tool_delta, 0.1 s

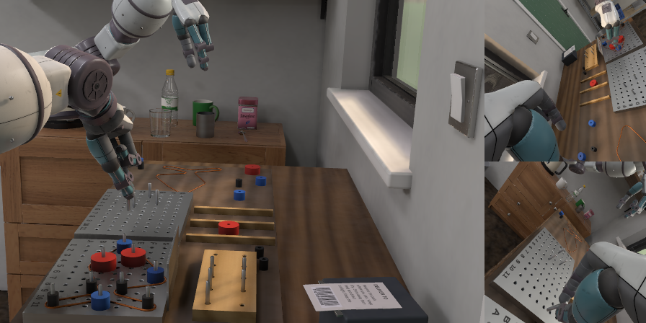R -188 337 1093, 32 95 8, 3 -9 100, 0, tips 22 46 153, 25 68 154, 9 55 79. L -101 163 1550, 19 98 6, -45 4 89, 33, tips 21 -21 153, 22 -95 155, 8 -54 93. Camera 463, 1 25 97, 100 -4 0

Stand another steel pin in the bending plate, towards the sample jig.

R544518503498502493500t501506498i501494498m500500500 L500500500500500500499t500500500i500500500m500501500
